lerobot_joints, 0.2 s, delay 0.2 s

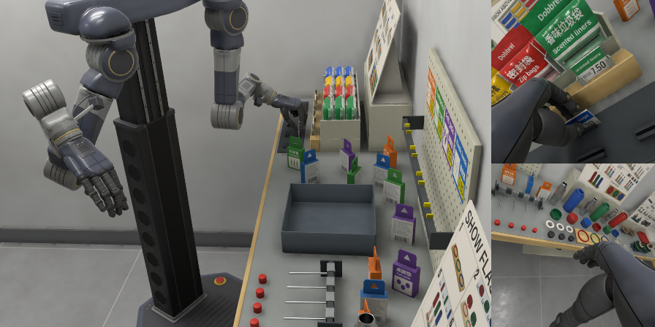R joints 104 37 -41 120 62 -109 -22, 290 -445 1108, 0 -1 -100, 100 0 0, 96, tips 15 -12 123, 21 106 124, 4 106 125, -13 107 122, -28 104 102. L joints 82 -6 34 88 58 -80 -91, 100 512 840, 24 16 -96, -79 -53 -29, 2, tips 15 -38 125, 24 -55 126, 7 -55 125, -10 -40 66, -21 -39 59. Torso joints 696. Base. Camera 1200 -979 1708, -60 64 -48, 76 64 -9
{"right_j1.pos": 103.6, "right_j2.pos": 37.4, "right_j3.pos": -41.2, "right_j4.pos": 119.8, "right_j5.pos": 61.7, "right_j6.pos": -109.0, "right_j7.pos": -21.9, "right_grip.pos": 100, "right_thumb_x.pos": 15.0, "right_thumb_y.pos": -12.1, "right_thumb_z.pos": 123.1, "right_index_x.pos": 21.1, "right_index_y.pos": 105.7, "right_index_z.pos": 124.2, "right_middle_x.pos": 4.0, "right_middle_y.pos": 106.3, "right_middle_z.pos": 125.3, "right_ring_x.pos": -12.5, "right_ring_y.pos": 106.7, "right_ring_z.pos": 121.6, "right_little_x.pos": -28.1, "right_little_y.pos": 104.4, "right_little_z.pos": 102.2, "left_j1.pos": 82.0, "left_j2.pos": -5.8, "left_j3.pos": 34.5, "left_j4.pos": 88.1, "left_j5.pos": 57.8, "left_j6.pos": -80.4, "left_j7.pos": -91.2, "left_grip.pos": 3, "left_thumb_x.pos": 14.9, "left_thumb_y.pos": -37.6, "left_thumb_z.pos": 124.6, "left_index_x.pos": 24.0, "left_index_y.pos": -54.9, "left_index_z.pos": 125.8, "left_middle_x.pos": 6.8, "left_middle_y.pos": -55.2, "left_middle_z.pos": 125.5, "left_ring_x.pos": -9.9, "left_ring_y.pos": -40.5, "left_ring_z.pos": 66.2, "left_little_x.pos": -21.4, "left_little_y.pos": -39.0, "left_little_z.pos": 59.4, "t1.pos": 696.3, "forward.pos": 0.0, "left.pos": 0.0, "turn_left.pos": 0.0}

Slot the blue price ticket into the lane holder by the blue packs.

{"right_j1.pos": 103.6, "right_j2.pos": 37.4, "right_j3.pos": -41.2, "right_j4.pos": 119.8, "right_j5.pos": 61.7, "right_j6.pos": -109.0, "right_j7.pos": -21.9, "right_grip.pos": 100, "right_thumb_x.pos": 14.9, "right_thumb_y.pos": -12.0, "right_thumb_z.pos": 123.1, "right_index_x.pos": 21.1, "right_index_y.pos": 105.6, "right_index_z.pos": 124.3, "right_middle_x.pos": 3.9, "right_middle_y.pos": 106.3, "right_middle_z.pos": 125.3, "right_ring_x.pos": -12.6, "right_ring_y.pos": 106.7, "right_ring_z.pos": 121.6, "right_little_x.pos": -28.2, "right_little_y.pos": 104.3, "right_little_z.pos": 102.2, "left_j1.pos": 81.9, "left_j2.pos": -5.8, "left_j3.pos": 34.7, "left_j4.pos": 90.8, "left_j5.pos": 57.5, "left_j6.pos": -82.0, "left_j7.pos": -88.9, "left_grip.pos": 0, "left_thumb_x.pos": 16.3, "left_thumb_y.pos": -49.0, "left_thumb_z.pos": 120.7, "left_index_x.pos": 22.8, "left_index_y.pos": -48.7, "left_index_z.pos": 123.8, "left_middle_x.pos": 5.8, "left_middle_y.pos": -49.8, "left_middle_z.pos": 123.0, "left_ring_x.pos": -9.9, "left_ring_y.pos": -40.5, "left_ring_z.pos": 63.7, "left_little_x.pos": -20.9, "left_little_y.pos": -39.0, "left_little_z.pos": 57.3, "t1.pos": 696.3, "forward.pos": 0.1, "left.pos": -0.1, "turn_left.pos": 0.0}
